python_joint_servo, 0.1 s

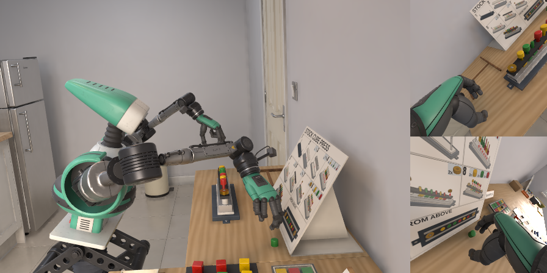R joints 141 47 -121 98 77 -93 105, 599 -296 63, 0 1 -100, 48 -88 -1, 45, tips 15 17 125, 24 76 126, 6 77 125, -10 40 66, -22 39 59. L joints 144 88 -94 126 96 -83 25, 448 292 152, 0 0 -100, -97 26 0, 36, tips 15 -21 124, 23 -72 125, 6 -72 125, -10 -40 66, -21 -39 60. Torso joints 131. Base. Camera 468 -1352 544, -3 98 -21, 100 1 -7
right.servo_j([2.464, 0.816, -2.110, 1.702, 1.344, -1.621, 1.841])
right.gripper.move(0.045)
right.move_thumb(0.015, 0.017, 0.125)
right.move_index(0.024, 0.076, 0.126)
right.move_middle(0.006, 0.077, 0.125)
right.move_ring(-0.010, 0.040, 0.066)
right.move_little(-0.022, 0.039, 0.059)
left.servo_j([2.516, 1.544, -1.644, 2.207, 1.673, -1.441, 0.445])
left.gripper.move(0.036)
left.move_thumb(0.015, -0.021, 0.124)
left.move_index(0.023, -0.072, 0.125)
left.move_middle(0.006, -0.072, 0.125)
left.move_ring(-0.010, -0.040, 0.066)
left.move_little(-0.021, -0.039, 0.060)
torso.move(0.131)
base.move(0.000, 0.000, 0.000)

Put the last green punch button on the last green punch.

right.servo_j([2.422, 0.789, -2.127, 1.607, 1.342, -1.640, 1.891])
right.move_index(0.023, 0.077, 0.126)
right.move_ring(-0.010, 0.041, 0.066)
right.move_little(-0.021, 0.039, 0.058)
left.servo_j([2.514, 1.545, -1.645, 2.207, 1.672, -1.439, 0.444])
